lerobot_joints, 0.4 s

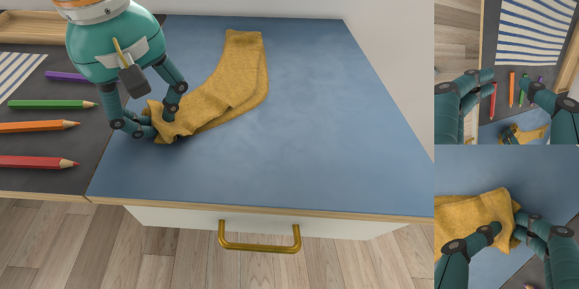R joints 74 23 -72 92 64 -94 -21, 403 -2 800, 3 -12 -99, -22 97 -12, 14, tips 0 -15 146, 12 17 147, -12 16 147. L joints 55 97 -63 135 -121 50 53, 400 310 906, 45 -12 -88, 85 -23 47, 32, tips 0 25 145, 12 -24 146, -12 -24 146. Torso joints 478. Base. Head -17 54. Camera 178 -22 1021, 56 -17 -81, -30 -96 0
{"right_j1.pos": 73.6, "right_j2.pos": 22.5, "right_j3.pos": -71.8, "right_j4.pos": 91.6, "right_j5.pos": 64.2, "right_j6.pos": -94.4, "right_j7.pos": -21.1, "right_grip.pos": 11, "right_thumb_x.pos": 0.0, "right_thumb_y.pos": -15.0, "right_thumb_z.pos": 145.9, "right_index_x.pos": 11.5, "right_index_y.pos": 16.9, "right_index_z.pos": 146.6, "right_middle_x.pos": -11.5, "right_middle_y.pos": 15.9, "right_middle_z.pos": 147.0, "left_j1.pos": 54.8, "left_j2.pos": 96.7, "left_j3.pos": -62.9, "left_j4.pos": 135.4, "left_j5.pos": -121.0, "left_j6.pos": 50.1, "left_j7.pos": 52.5, "left_grip.pos": 25, "left_thumb_x.pos": 0.0, "left_thumb_y.pos": 25.3, "left_thumb_z.pos": 145.2, "left_index_x.pos": 11.5, "left_index_y.pos": -24.3, "left_index_z.pos": 146.4, "left_middle_x.pos": -11.5, "left_middle_y.pos": -23.7, "left_middle_z.pos": 146.3, "t1.pos": 477.5, "forward.pos": 0.0, "left.pos": 0.0, "turn_left.pos": 0.0, "pan.pos": -17.2, "tilt.pos": 53.9}

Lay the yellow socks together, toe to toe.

{"right_j1.pos": 73.3, "right_j2.pos": 23.3, "right_j3.pos": -71.8, "right_j4.pos": 91.8, "right_j5.pos": 64.1, "right_j6.pos": -94.0, "right_j7.pos": -21.7, "right_grip.pos": 0, "right_thumb_x.pos": 0.0, "right_thumb_y.pos": -5.7, "right_thumb_z.pos": 145.2, "right_index_x.pos": 11.5, "right_index_y.pos": 9.0, "right_index_z.pos": 146.8, "right_middle_x.pos": -11.5, "right_middle_y.pos": 6.8, "right_middle_z.pos": 146.3, "left_j1.pos": 54.8, "left_j2.pos": 96.6, "left_j3.pos": -62.9, "left_j4.pos": 135.3, "left_j5.pos": -121.0, "left_j6.pos": 50.1, "left_j7.pos": 52.5, "left_grip.pos": 26, "left_thumb_x.pos": 0.0, "left_thumb_y.pos": 25.7, "left_thumb_z.pos": 145.3, "left_index_x.pos": 11.5, "left_index_y.pos": -24.7, "left_index_z.pos": 146.6, "left_middle_x.pos": -11.5, "left_middle_y.pos": -24.0, "left_middle_z.pos": 146.4, "t1.pos": 477.5, "forward.pos": 0.0, "left.pos": 0.0, "turn_left.pos": 0.0, "pan.pos": -17.2, "tilt.pos": 53.9}
